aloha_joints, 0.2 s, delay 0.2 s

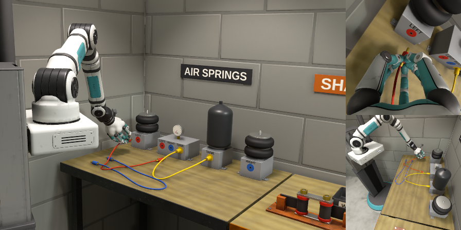R joints -59 57 92 78 -25 61, 505 546 75, 64 25 -73, 14 -97 -21, 10, tips 0 -12 144, 11 -4 144, 7 10 143, -6 14 145, -13 -7 145. Torso joints 823. Base. Camera -171 -1192 591, 47 86 -20, 88 -47 3
[-1.036, 1.001, 1.603, 1.360, -0.444, 1.063, 0.06, 0.000, -0.012, 0.144, 0.011, -0.004, 0.144, 0.007, 0.010, 0.143, -0.006, 0.014, 0.145, -0.013, -0.007, 0.145, 0.823, 0.000, 0.000, 0.000]

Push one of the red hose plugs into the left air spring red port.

[-1.002, 1.084, 1.481, 1.321, -0.411, 1.024, 0.00, 0.000, -0.010, 0.143, 0.004, -0.002, 0.141, 0.004, 0.005, 0.140, -0.003, 0.004, 0.140, -0.007, -0.002, 0.141, 0.823, 0.000, 0.000, 0.000]
